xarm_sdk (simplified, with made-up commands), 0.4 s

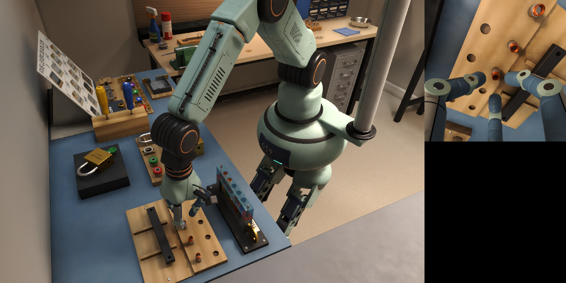R 517 111 66, 0 0 -100, 96 -26 0, 28, tips 0 -22 146, 19 11 147, -19 11 147. Base. Camera 757 540 684, -48 -62 -62, -79 62 -1
arm.set_servo_cartesian([516.9, 111.1, 65.7, 179.8, -0.1, 74.7])
arm.set_gripper_position(168)
arm.move_thumb(0.0, -22.1, 146.3)
arm.move_index(19.2, 11.2, 146.7)
arm.move_middle(-19.0, 10.8, 146.7)
base.move(0.0, 0.0, 0.0)

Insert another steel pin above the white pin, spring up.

arm.set_servo_cartesian([517.1, 111.3, 42.5, 179.8, -0.1, 74.7])
arm.set_gripper_position(107)
arm.move_thumb(0.0, -18.2, 146.3)
arm.move_index(14.1, 7.8, 145.3)
arm.move_middle(-13.8, 7.6, 145.3)
base.move(0.1, 0.0, 0.0)
